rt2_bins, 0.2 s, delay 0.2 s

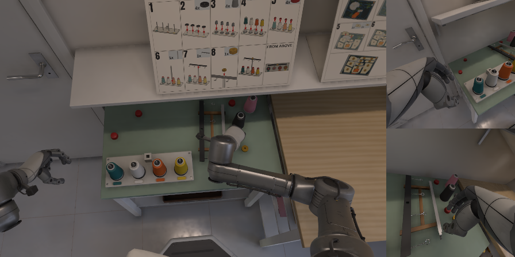R 555 -168 829, 5 6 -100, 72 -70 -1, 36, tips 14 25 134, 25 77 135, 7 78 135, -11 43 71. L 454 400 953, -3 -34 -94, -100 9 0, 47, tips 13 -19 134, 26 -82 135, 7 -82 135, -11 -44 71. Base. Camera 151 -5 1884, 41 -3 -91, -8 -100 0

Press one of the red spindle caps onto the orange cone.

0 141 111 111 126 132 109 165 128 128 128 128 128 128 128 128 128 128 128 128 128 128 128 128 128 128 140 128 128 128 128 128 128 128 128 128 128 128 128 128 128 128
